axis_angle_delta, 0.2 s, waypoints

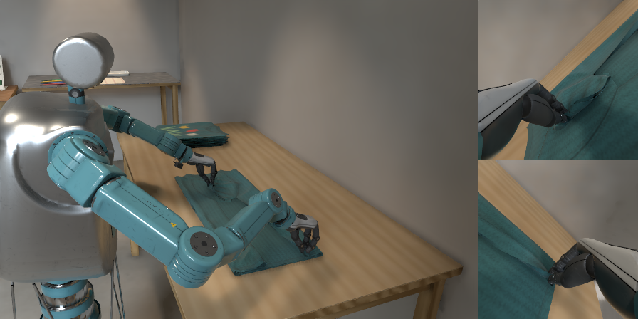R 649 -251 28, 20 0 -98, 98 0 20, 0, tips 15 38 125, 22 49 125, 5 49 125. L 529 254 35, 25 0 -97, -97 0 -25, 0, tips 13 -42 125, 22 -51 126, 5 -46 123. Base. Camera 103 -1044 649, 36 86 -36, 93 -38 3

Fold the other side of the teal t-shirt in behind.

right position: -0.2 0.0 0.0; rotation: -0.65 0.73 -0.21 0.1; thumb: 0.2 1.6 -0.9; index: -0.2 -0.5 -0.5; middle: -0.1 0.4 -0.2
left position: -0.2 0.0 0.0; rotation: -0.92 -0.21 0.32 0.1; thumb: 0.4 -1.4 -0.8; index: -0.2 0.6 -0.5; middle: 0.0 -0.6 0.0
